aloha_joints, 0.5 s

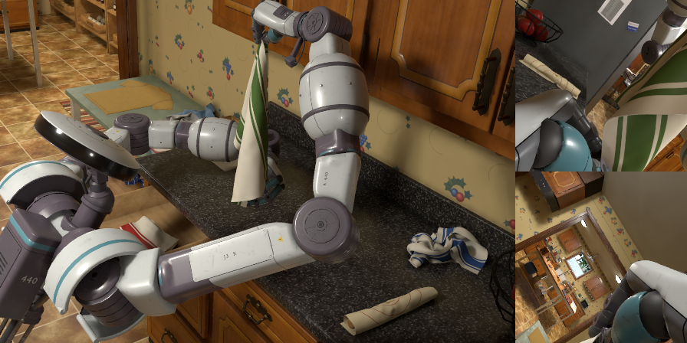R joints -26 140 115 85 149 -57 -52, 623 -7 1536, 30 70 -64, -34 71 62, 0, tips 14 54 152, 30 58 154, 6 68 156. L joints -56 143 91 85 163 -81 -9, 634 11 1055, -92 -21 -34, -22 98 0, 0, tips 19 -50 153, 30 -62 155, 6 -59 153. Torso joints 303. Base. Camera -305 -1171 1957, 55 68 -47, 79 -60 6
[-0.972, 2.488, 1.596, 1.489, 2.846, -1.421, -0.153, 0.00, 0.019, -0.050, 0.153, 0.030, -0.062, 0.155, 0.006, -0.059, 0.153, -0.457, 2.436, 1.999, 1.478, 2.603, -1.003, -0.912, 0.00, 0.014, 0.054, 0.152, 0.030, 0.058, 0.154, 0.006, 0.068, 0.156, 0.303, 0.000, 0.000, 0.000]

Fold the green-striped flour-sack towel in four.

[-0.946, 2.494, 1.603, 1.418, 2.772, -1.412, -0.247, 0.00, 0.025, -0.083, 0.138, 0.029, -0.039, 0.144, 0.007, -0.052, 0.148, -0.456, 2.402, 1.980, 1.557, 2.569, -0.950, -0.898, 0.00, 0.026, 0.086, 0.137, 0.028, 0.039, 0.144, 0.007, 0.053, 0.149, 0.303, 0.000, 0.000, 0.000]
